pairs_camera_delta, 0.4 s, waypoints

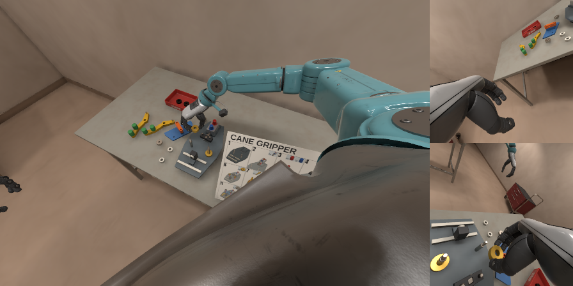R -86 -66 660, 0 54 84, -99 10 -7, 25, tips 15 24 124, 25 64 125, 7 64 125. L -618 167 468, 0 54 84, 11 84 -54, 40, tips 15 -20 124, 24 -74 125, 6 -74 125. Base. Head -34 57. Camera 1426, 0 -54 -84

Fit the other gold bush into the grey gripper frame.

R: position x=-22 y=+29 z=-2 rotation rx=+0.0 ry=-8.0 rz=-12.5 grip=-14 thumb thumb_x=+3 thumb_y=+17 thumb_z=-4 index index_x=-2 index_y=-8 index_z=-2 middle middle_x=+0 middle_y=-6 middle_z=-2 | L: position x=+0 y=+0 z=+0 rotation rx=+0.0 ry=+0.0 rz=+0.6 grip=-1 thumb thumb_x=+0 thumb_y=+1 thumb_z=+0 index index_x=+0 index_y=+0 index_z=+0 middle middle_x=+0 middle_y=+1 middle_z=+0 | base forward=+0 left=+0 turn_left=+0.0 | head pan=+0.1 tilt=+0.0
